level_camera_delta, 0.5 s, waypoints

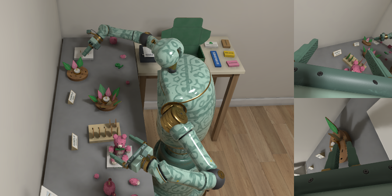R -330 1278 1729, -62 57 -54, 5 71 71, 18. L -31 1071 821, -79 8 61, 61 -5 79, 110. Base. Camera 1363, 5 69 72, 100 -7 0

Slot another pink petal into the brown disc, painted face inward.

R560450371531458510500 L500500500 B500500500
